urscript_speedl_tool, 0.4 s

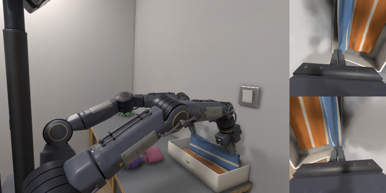R 414 338 714, 41 89 21, 80 -46 39, 3. L 301 337 941, 41 89 21, -80 46 -40, 3. Base. Camera 1231, 1 14 99, 100 -4 0

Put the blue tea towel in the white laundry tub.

speedl(in_tool([-0.001, -0.106, 0.026, 0.27, 0.00, -0.01]), a=5) # right
rq_move(243) # right
speedl(in_tool([0.001, 0.106, 0.027, -0.26, 0.00, 0.00]), a=5) # left
rq_move(255) # left
set_base([0.000, 0.000, 0.000])
